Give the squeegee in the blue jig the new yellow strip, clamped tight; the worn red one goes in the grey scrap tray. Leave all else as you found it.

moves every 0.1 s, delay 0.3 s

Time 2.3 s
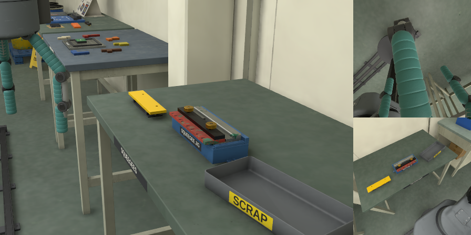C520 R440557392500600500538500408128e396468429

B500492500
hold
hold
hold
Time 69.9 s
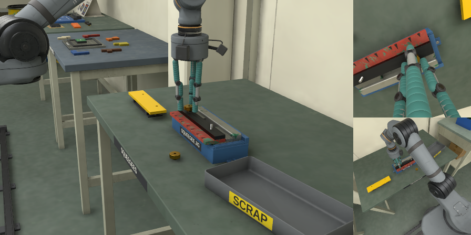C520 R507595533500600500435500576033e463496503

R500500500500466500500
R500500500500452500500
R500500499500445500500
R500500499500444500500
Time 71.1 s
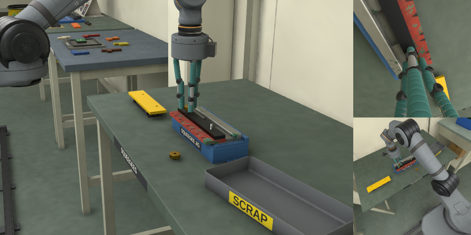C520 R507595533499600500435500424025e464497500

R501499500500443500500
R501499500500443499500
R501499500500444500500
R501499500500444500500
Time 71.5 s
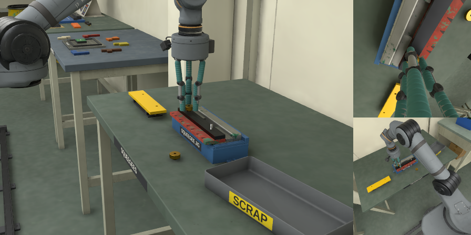C520 R507595533499600500513500401025e465498500

R500499500500444499500
R500499500500443500500
R500499500500443500500
R500499500500444500500e500503496
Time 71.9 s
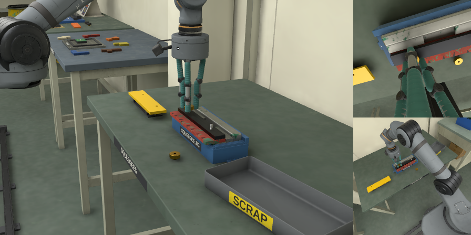C520 R507595533499600500576500435025e465499499

R500499500500444500500
R500500500500444500500
R500500500500444500500
R499500500500444500500
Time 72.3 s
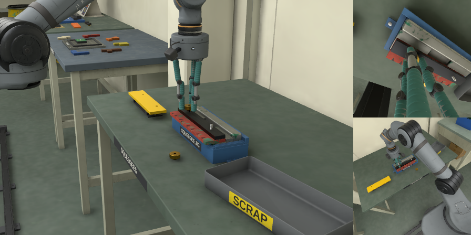C520 R507594533500600500597500523025e465499498

R500500500500444500500
R500499500500447500500
R500498500500467500500
R500497500500488500500
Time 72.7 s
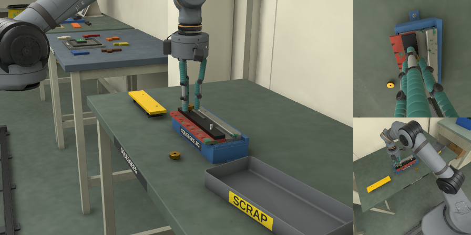C520 R507594533500600500548500588025e465500497

hold
R500499500
hold
hold
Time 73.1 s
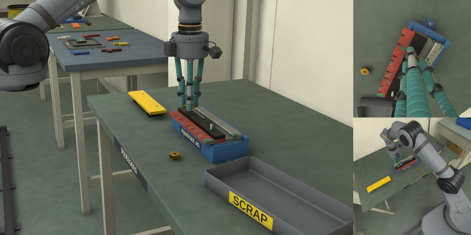C520 R507594533500600500500500600025e465500497

R500494500
R499489499500502500500
R491489496500514500500
R481493492500528500500
R471499488499539500500
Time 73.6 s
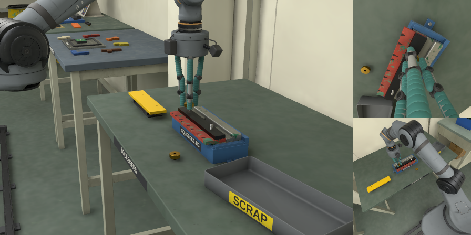C520 R507592533500600500500500600025e465499497

R464504486500545500500
R464509485500548500500
R468514486500549501500e487492490
R476522490500549502500
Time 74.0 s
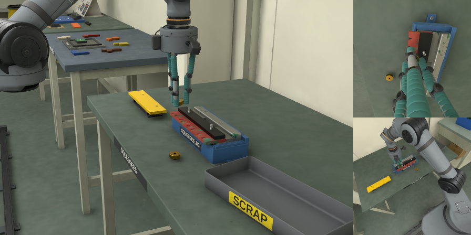C520 R498590529501600500543500590025e459493493

R483529493500549501500
R491535496500549501500
R496537499500549500500
R499528500501547500500
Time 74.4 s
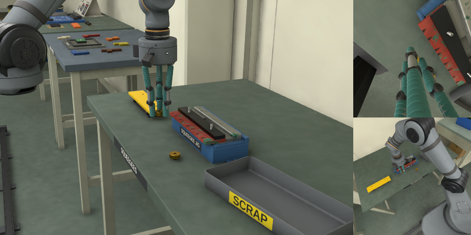C520 R486598524500600500592500539025e453488490

R500516500501542500500
R500507499500533500500
R500504500500523500500
R500502500500512499500
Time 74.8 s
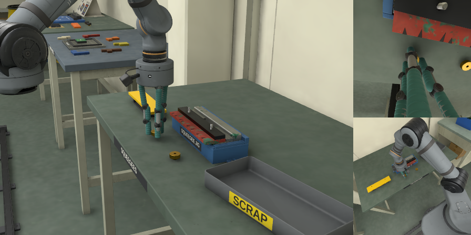C520 R484610524500600499598500478025e457494494

hold
hold
hold
R500501500500499501511
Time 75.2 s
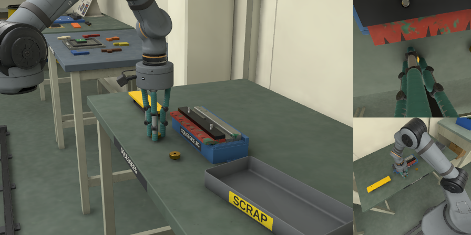C520 R484612523500600500583500444025e457495495

hold
hold
hold
hold
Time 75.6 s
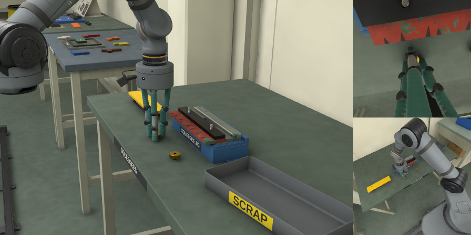C520 R484613523500600500583500444027e457495495

hold
R500497500
R500491500
R500482500500510500516
R500472500500527500500
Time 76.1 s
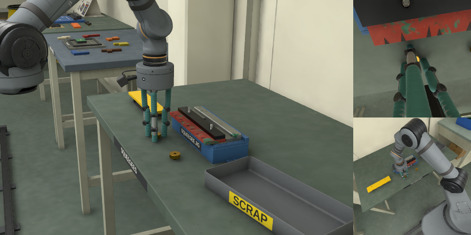C520 R484613523499600500583500445036e458495495

R502465499500541500500
R505463498500548500500
R513467497500552500500
R521474495499553500500
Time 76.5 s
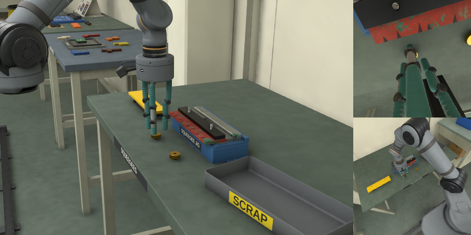C520 R484605523500600500572500431040e455491493

R531483492499553500500
R538491491500554500500
R542496489500554500500
R543499489500553500500
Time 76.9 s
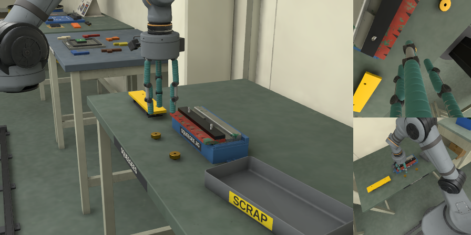C520 R488592522500600501515501401052e453485489

R535506491500548499500e521517498
R521514495500541499500
R509518498500528499500
R503516500500513499500
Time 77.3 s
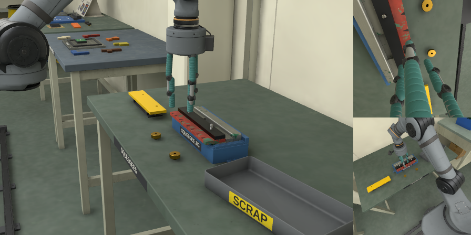C520 R506588517499600500432499427052e462490488

R500513500
R500511500
R500508500
R501504500
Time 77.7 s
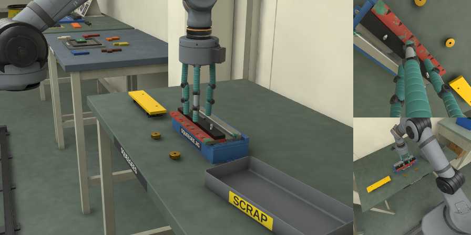C520 R512595516499600500408499462052e467495488

R501501500500500500482
hold
hold
hold
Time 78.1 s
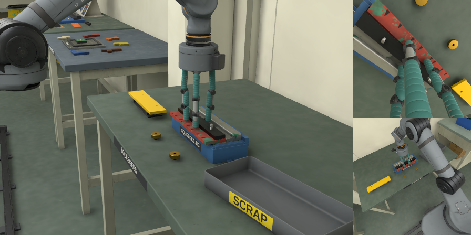C520 R512598516500600500408500462052e468496489

hold
hold
hold
hold
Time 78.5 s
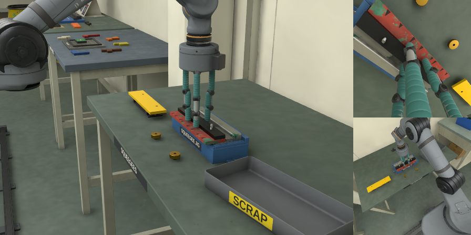C520 R512598516500600500407500462043e468496489

hold
hold
R500487501
R498474500
R489473495
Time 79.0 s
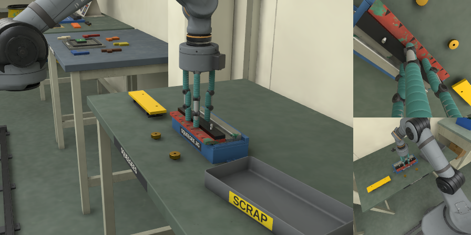C520 R512598516500600500408500462042e468496489

R478482490
R465495485
R456505482
R451511479
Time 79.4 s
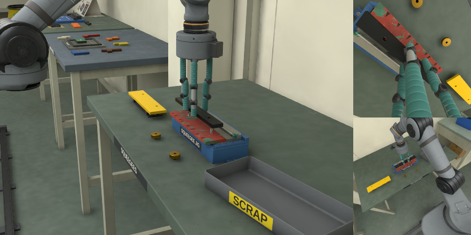C520 R509590515500600500408500462042e465492487

R452515479
R459525482
R469535486
R482537492
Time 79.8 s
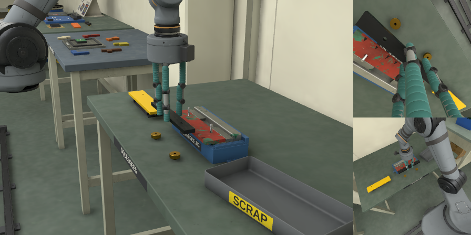C520 R490592507501600501408501462042e454482481

R492532497
R498524499
R500517500
R500508500
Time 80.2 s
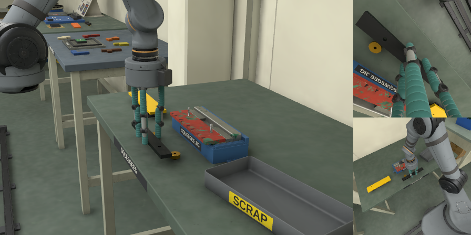C520 R479606502500600500408500462042e453482482

hold
hold
R500501500500500500510
R500501500500500500509
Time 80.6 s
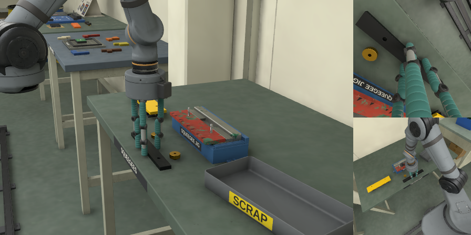C520 R479612502500600500408500462043e457487485

hold
hold
R500499500
R500494500
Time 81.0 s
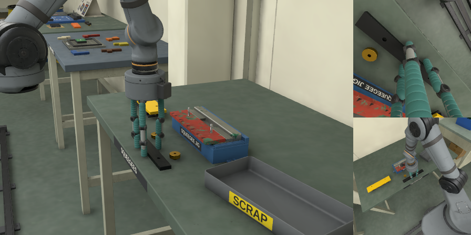C520 R479613502500600500408500462052e458487485

R500487500500500500534
R500475500
R503464501
R512459506
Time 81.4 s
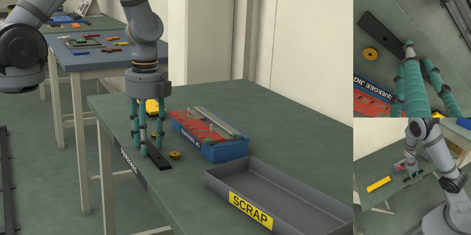C520 R479611502500600500408500462052e457486485

R522462511
R534476517
R543490521
R546499522
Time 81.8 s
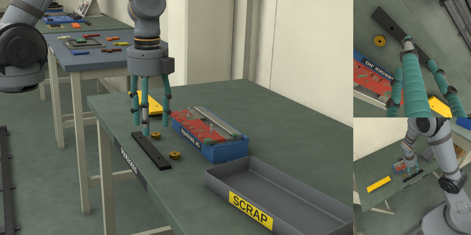C520 R482596504500600501408500462076e450480480

R543503521
R532511515
R520520509
R509523504
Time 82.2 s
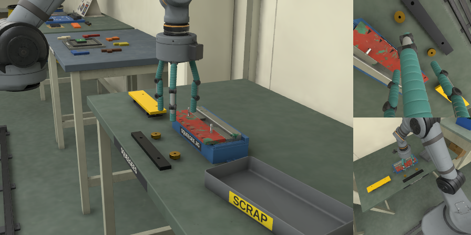C520 R500591512499600500408499462086e457485484

R503521502
R500513501
hold
R500500500
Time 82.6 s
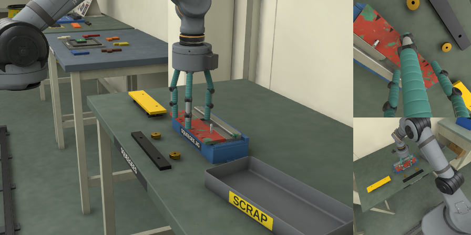C520 R507599515499600500407499462086e466493489

hold
hold
R500500500500500500483
hold
hold
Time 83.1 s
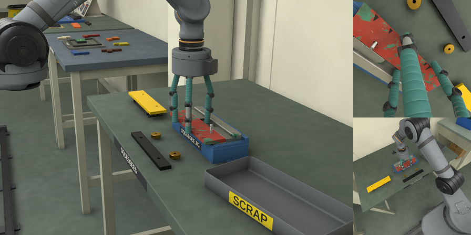C520 R507601516500600500408500462086e466495490

R500501500
hold
hold
hold
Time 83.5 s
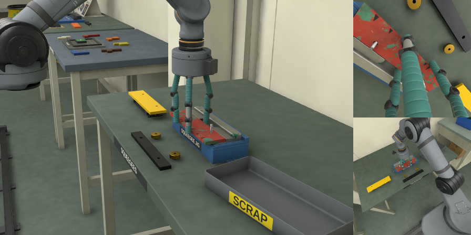C520 R507601516500600500408500462078e466495490

hold
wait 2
R500492500
R500484500
R500478500
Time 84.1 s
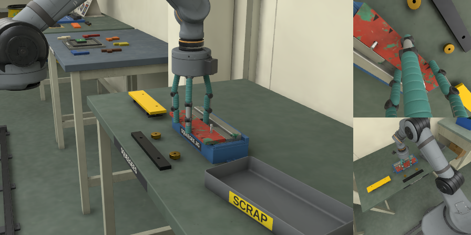C520 R507601516500600500408500462077e466495490

R501477498
R505479490500499500500e498494488
R510484480500498500500
R516492466500497500500
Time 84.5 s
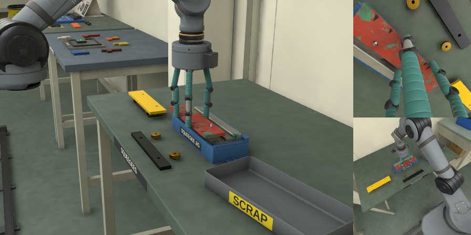C520 R507596516500600500408500462077e465492489

R520498457500497500500
R522501453500497500500
R522502452500497500500
R522502452500498500500
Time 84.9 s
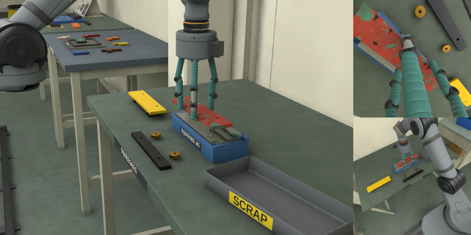C520 R511589507500600500409500459077e465490482

R522502452500498500500
R522503452499497499500
R522505453499497499500
R522506453500497500500
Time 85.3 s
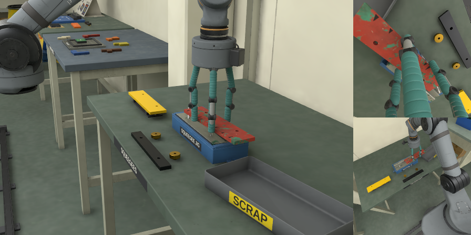C520 R520590487500600500411500455077e470492470

R522507453500497500500
R522509453500497499500
R522511453500497499500
R521512455500497499500
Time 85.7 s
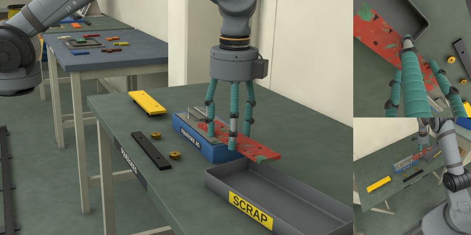C520 R529592466499600500413500451077e476496458

R520511458499497499500
R516509467
R511506477499499499500
R505503489
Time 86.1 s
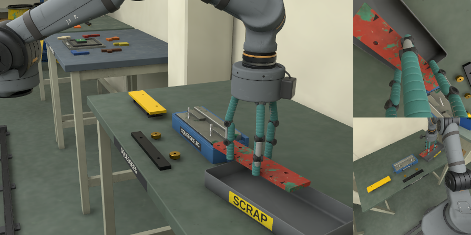C520 R538596446499600501415500447077e482506446

hold
R500499500500500500500
hold
hold
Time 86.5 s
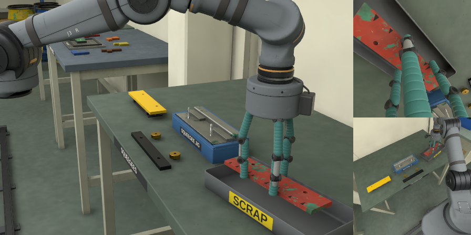C520 R543599436500600500416500445077e485514441

R501507502
R502515504500499500500
R502521503
R501522501
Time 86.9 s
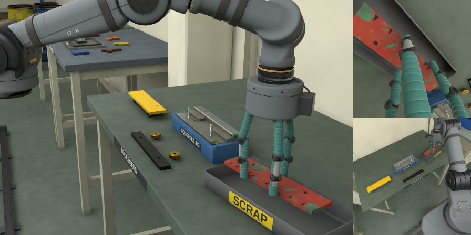C520 R543599435500600500416500445077e485514441

R499520500
R499516500
R500509500
hold
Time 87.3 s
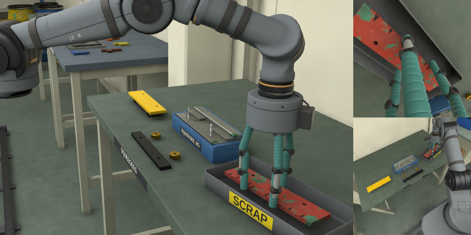C520 R544608436500600500417500445077e487519441

hold
R500500500500500500510
R500500500500500500509
hold
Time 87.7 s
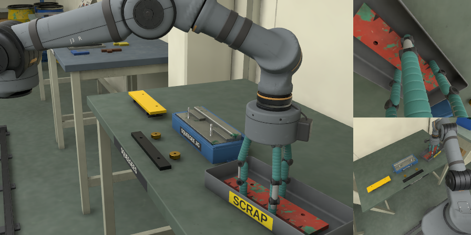C520 R543612436500600500417500445077e488520441

hold
R500498500
R500491500
R500482500
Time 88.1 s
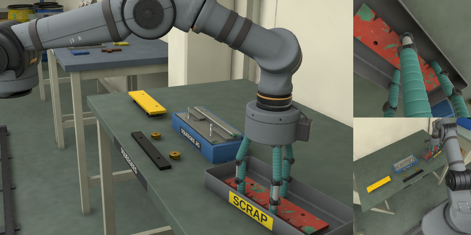C520 R543612436500600500417500445086e488520441

R500477500
R500476502500500500511
R496476509
R491476519
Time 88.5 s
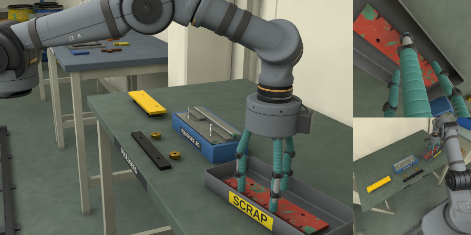C520 R543607436500600500417500445086e487518441

R485477533500501501500
R481478542500502501500e485472521
R478482547500502500500
R476486547500502500500
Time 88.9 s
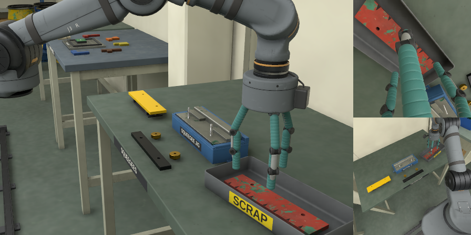C520 R541597442500600500417501445097e484511444

R475492550500502501500
R475497551
R475500550500501501500
R475501549501502500500
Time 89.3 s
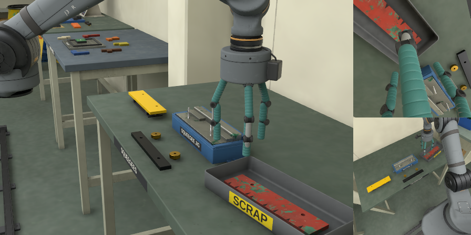C520 R533590459501600500415501447097e477498454

R475501549501502500500
R475501549500502501500
R475501550
R475501550500501500500
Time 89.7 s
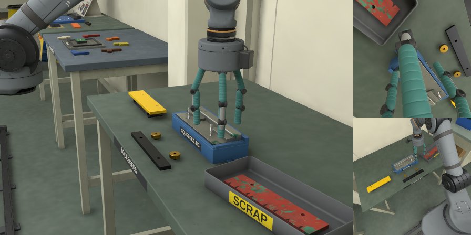C520 R521590484501600500413501450097e471492466

R474501549500502500500
R474501549
R475501550501501500500
R476502549501502500500e489504527
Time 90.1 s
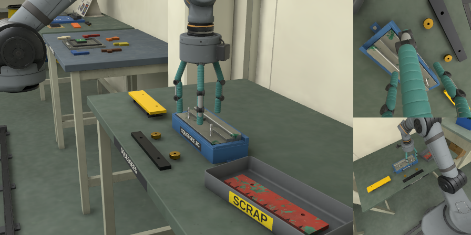C520 R512590503500600500413500452097e465490479

R475501548e489506528
R475501549500501501500e488507530
R475501550500501500500
R475502550500502500500
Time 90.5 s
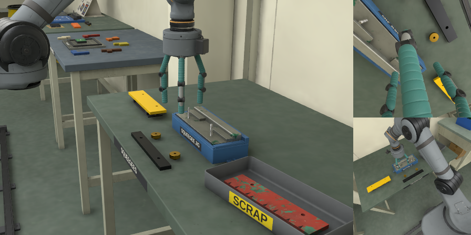C520 R502590524500600500411500454097e460490492

R475501549501502500500
R475501549501502500500
R475501549
R475501550500501500500
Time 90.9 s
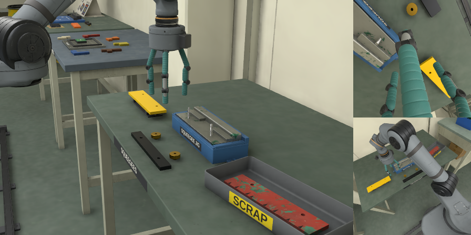C520 R491591545500600499410500456097e455493506

R475501550500502500500
R475503548
R477511544501502500500
R481519538
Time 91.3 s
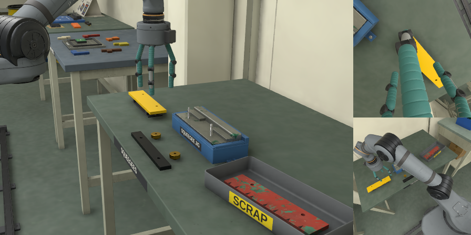C520 R480591570499600499409499459097e449499521

R489524524501501499500
R496523511501501499500
R500513502
hold
